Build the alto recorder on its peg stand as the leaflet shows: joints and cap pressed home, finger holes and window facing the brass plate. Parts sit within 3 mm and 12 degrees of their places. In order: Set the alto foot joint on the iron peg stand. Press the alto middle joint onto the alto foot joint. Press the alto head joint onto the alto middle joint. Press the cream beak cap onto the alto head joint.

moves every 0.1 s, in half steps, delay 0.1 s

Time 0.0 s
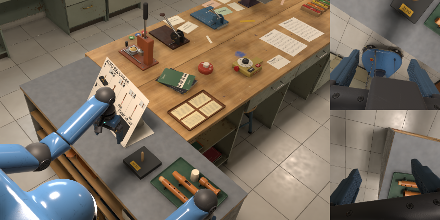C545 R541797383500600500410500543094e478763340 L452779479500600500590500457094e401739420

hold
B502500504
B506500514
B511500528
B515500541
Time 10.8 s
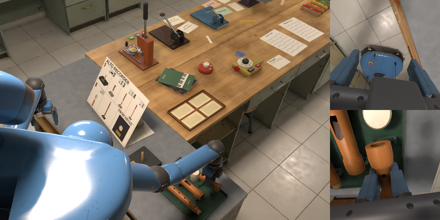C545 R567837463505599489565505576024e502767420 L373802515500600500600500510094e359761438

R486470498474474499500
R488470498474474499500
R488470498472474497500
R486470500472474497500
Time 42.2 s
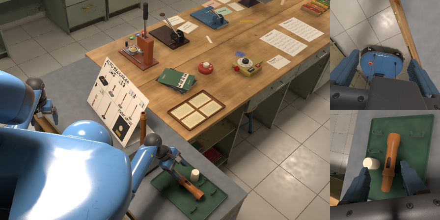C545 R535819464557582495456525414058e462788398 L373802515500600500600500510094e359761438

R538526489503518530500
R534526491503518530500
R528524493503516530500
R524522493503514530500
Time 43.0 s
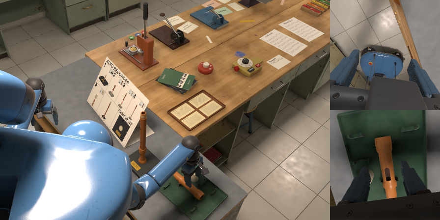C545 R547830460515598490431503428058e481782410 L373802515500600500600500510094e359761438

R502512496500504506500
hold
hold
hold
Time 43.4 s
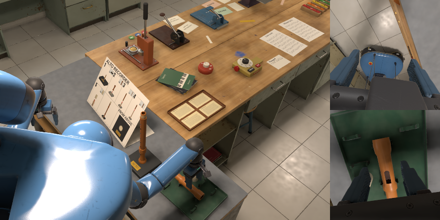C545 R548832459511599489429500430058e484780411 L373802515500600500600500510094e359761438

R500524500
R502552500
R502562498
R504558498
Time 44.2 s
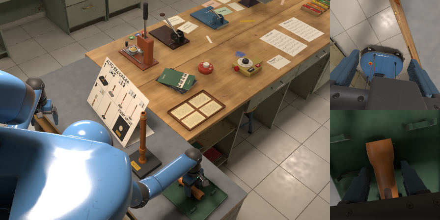C545 R548849459511599489429500430058e484780411 L373802515500600500600500510094e359761438

hold
R500500500500500500460
R500500500500500500460
R500498500500500500460
hold
R500500500500500500460
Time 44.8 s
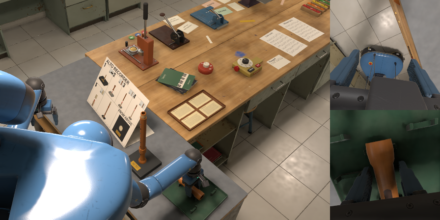C545 R548849459511599489429500430044e484780411 L373802515500600500600500510094e359761438

R500500500500500500468
hold
hold
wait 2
R500478500
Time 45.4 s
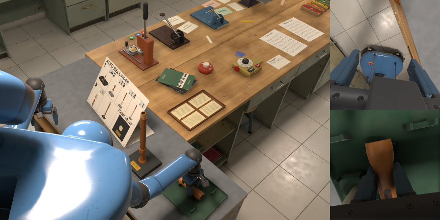C545 R548849459511599489429500430032e484780411 L373802515500600500600500510094e359761438

R498454500502500500500
R496438508506506500500
R494430514512512500500
R487428522520518499500
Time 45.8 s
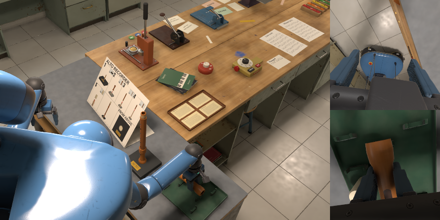C545 R548839461511599493427503432032e483781410 L373802515500600500600500510094e359761438

R483432528524522499500
R479434529526522499500
R477436529526522499500
R475436529526522499500
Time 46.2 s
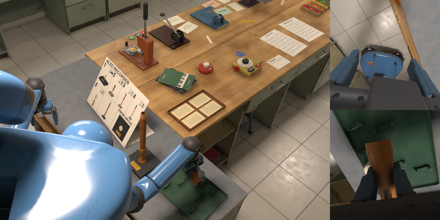C545 R544824466513599509417516446032e480783408 L373802515500600500600500510094e359761438

R473432529528522499500
R471432529528524497500
R471430529528524497500
R469428529528522497500
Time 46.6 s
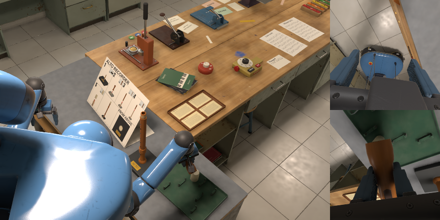C545 R538809473518595527410527467032e476784405 L373802515500600500600500510094e359761438

R467426529526522497500
R465426529526522495500
R465428529526522495500
R465428529528522495500
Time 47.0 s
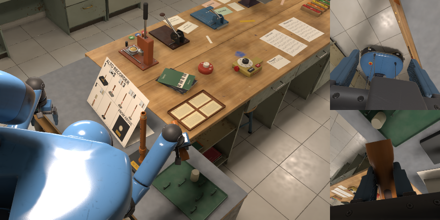C545 R530792480528586542407535489032e472786404 L373802515500600500600500510094e359761438

R465428527528522495500
R463430527528520495500
R461430527528520495500
R459432529530520495500
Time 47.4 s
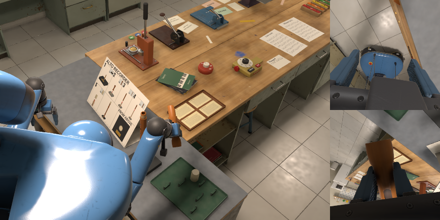C545 R522777486539575554409539513032e468786405 L373802515500600500600500510094e359761438

R459432529530518495500
R457434527530516497500
R455436527532516499500
R453440525532516499500
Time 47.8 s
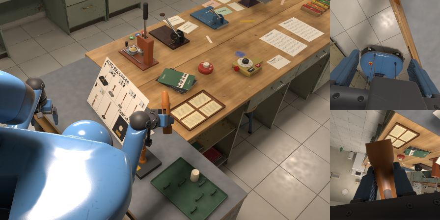C545 R513762492550560563413536535032e464786406 L373802515500600500600500510094e359761438

R453444523532516497500
R455448523532516499500
R455454521532518501500
R460460517530518501500
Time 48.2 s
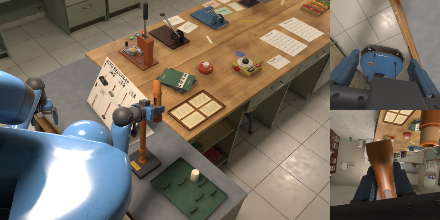C545 R503750498559543568419525554032e459786408 L373802515500600500600500510094e359761438

R464468513530518501500
R468476511530516501500
R472484509528516499500
R474490505526514499500
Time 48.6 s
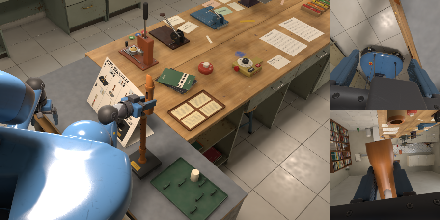C545 R495743501568527568428511568032e455787408 L373802515500600500600500510094e359761438

R478498505522510499500
R484512504516508498500
R490522502512506498500
R496514500506502498500
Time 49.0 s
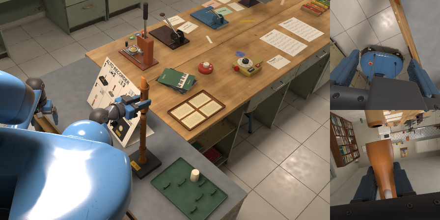C545 R490744502574516565434501575032e452787404 L373802515500600500600500510094e359761438

hold
hold
hold
R500506498
R500510498
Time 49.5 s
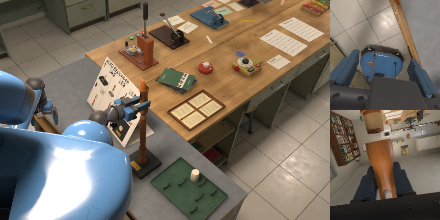C545 R490746502574515565434500575032e452788402 L373802515500600500600500510094e359761438

R500510500
R500510500
R500512498
R500514498
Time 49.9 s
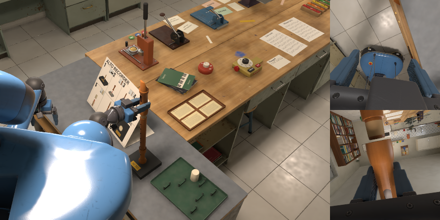C545 R490748502574515565434500575032e452788401 L373802515500600500600500510094e359761438

R500516500
R500518500
R498518498
R500522498
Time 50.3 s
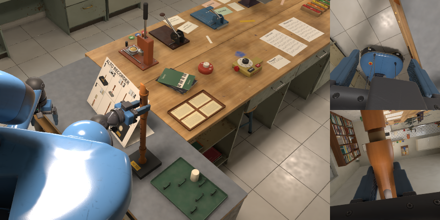C545 R490751502574515565434500575032e453789398 L373802515500600500600500510094e359761438

R500524500
R500526502
R502528502496500504500
R502526502
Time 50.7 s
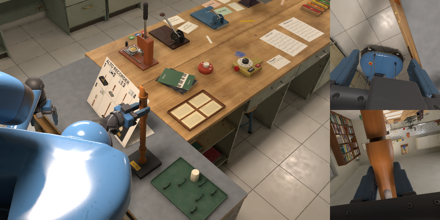C545 R490754501574513566434500575032e453789396 L373802515500600500600500510094e359761438

R502522502
R502524504
hold
hold
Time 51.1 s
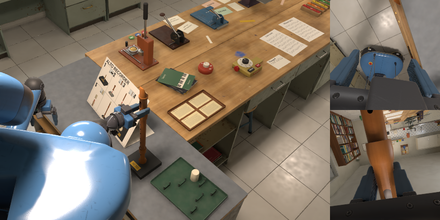C545 R490755501574513566434499575032e453789395 L373802514500600500600500510094e359761438

R502516504
R502508504
R502500504
R502494502498500502500
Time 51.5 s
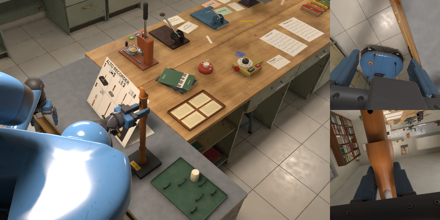C545 R490755502574514566434500575032e453789396 L373802515500600500600500510094e359761438

R500490498
R498488496
hold
hold
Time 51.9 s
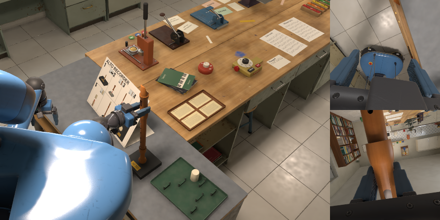C545 R490754502574515566434500575032e453789397 L373802515500600500600500510094e359761438

R500498500
hold
hold
R500504498
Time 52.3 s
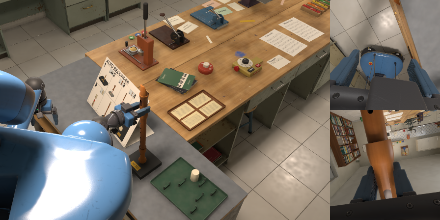C545 R490754502574515566434500575032e453789397 L373802515500600500600500510094e359761438

R500508498
R500506498
R498502498500500500530
hold
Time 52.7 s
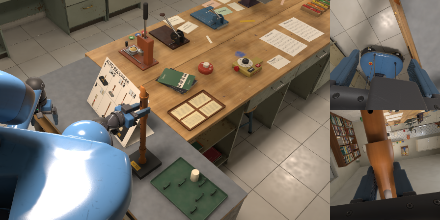C545 R490755502574515566434500575032e453789396 L373802515500600500600500510094e359761438

R500500500
R500500500
hold
hold
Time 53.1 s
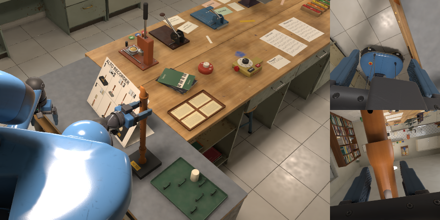C545 R490755502574515566434500575061e453789396 L373802515500600500600500510094e359761438

hold
hold
R482500484
R467500467500502502500
R463504457504502508500
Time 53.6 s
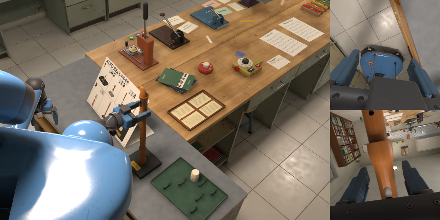C545 R488756500574515565434500575062e453789395 L373802515500600500600500510094e359761438

R469506453508504516500
R485510456511506524500
R499514464515508530500
R509516470515508532500
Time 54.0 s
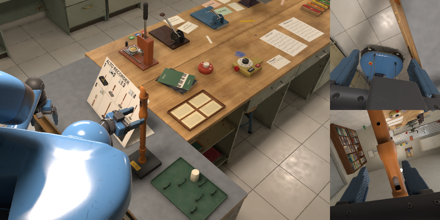C545 R482757490574521564438485577062e453790388 L373802515500600500600500510094e359761438

R515516474515508532500
R517518478513510532500
R517518480513510532500
R520516483515510532500
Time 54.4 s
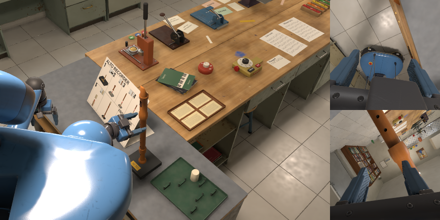C545 R485761485571532562450462577062e454790385 L373802515500600500600500510094e359761438

R522518483515510532500
R524520485513512532500
R526520489513512530500
R530520491515512530500
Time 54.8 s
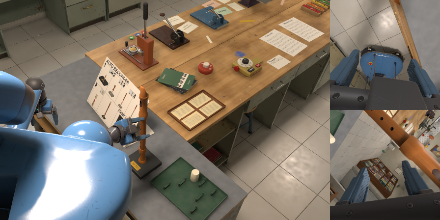C545 R491765481567543561468442575062e454790383 L373802515500600500600500510094e359761438

R532522491515512530500
R536522493515514530500
R538524495515514530500
R540526495515512530500
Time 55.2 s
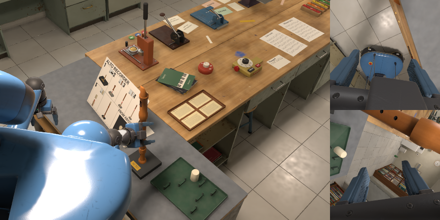C545 R498771480562551560491429569062e454790382 L373802515500600500600500510094e359761438

R544528495515514530500
R546530495515514528500
R546530497517514528500
R546534495517514528500
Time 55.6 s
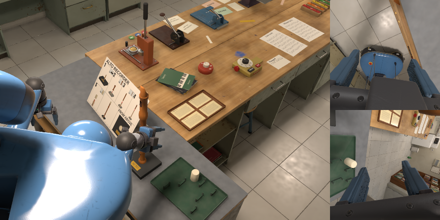C545 R508777479556557561515421560062e453790382 L373802515500600500600500510094e359761438

R548534495517512528500
R548538495517512528500
R548540495519514527500
R546542493519514527500
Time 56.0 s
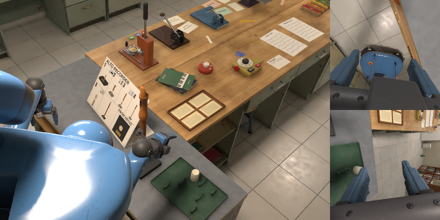C545 R519786478549560564539420546062e453790382 L373802515500600500600500510094e359761438

R544544493519514529500
R542544493519514527500
R538542491519512527500
R534542491521512527500
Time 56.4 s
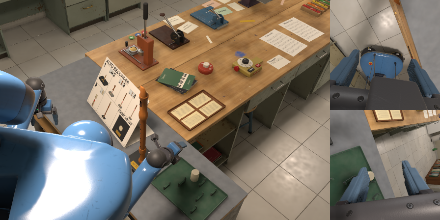C545 R529796476543560568559425529062e453790382 L373802515500600500600500510094e359761438

R534542491521514525500
R530542491521514525500
R526540493521514527500
R524540493521514525500
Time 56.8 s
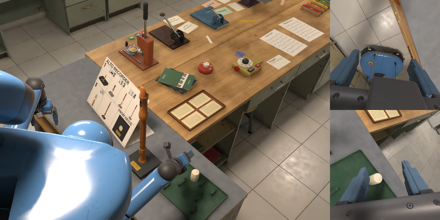C545 R536805475538556574576436510062e453790382 L373802515500600500600500510094e359761438

R522538493523514525500
R518536492523512525500
R516534492521512525500
R514534494521514525500
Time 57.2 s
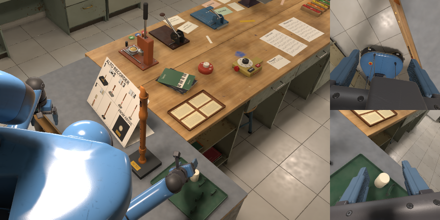C545 R541814473535549579587452491062e453790383 L373802515500600500600500510094e359761438

R514534494523516525500
R514532494523516525500
R514532492521514525500
R512534492519514525500
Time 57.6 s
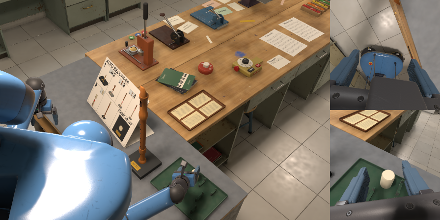C545 R544821472536542583593472474062e454790383 L373802515500600500600500510094e359761438

R512534494519516523500
R510532496517514520500
R508528496514512516500
R508526500510510512500
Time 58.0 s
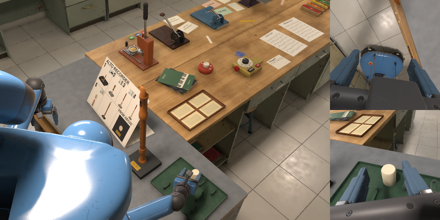C545 R547829471538536585592493462062e455790384 L373802515500600500600500510094e359761438

R508524504508508510500
R506512504
hold
hold
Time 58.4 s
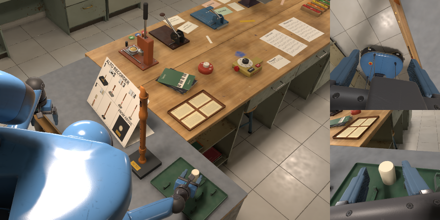C545 R548833471540534585590500457062e457790385 L373802515500600500600500510094e359761438

hold
hold
R508518516
R517536534
R521540543
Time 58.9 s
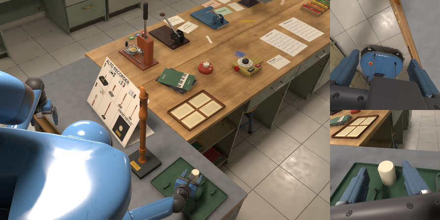C545 R549835474540534585590500457062e458790386 L373802515500600500600500510094e359761438

R519540541
R515534532
R511524522
R506510512
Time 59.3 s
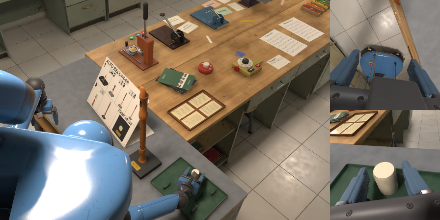C545 R553844482540534585590500457062e468788392 L373802515500600500600500510094e359761438

R500502502
hold
R500500498500500500460
R502500500500500500460
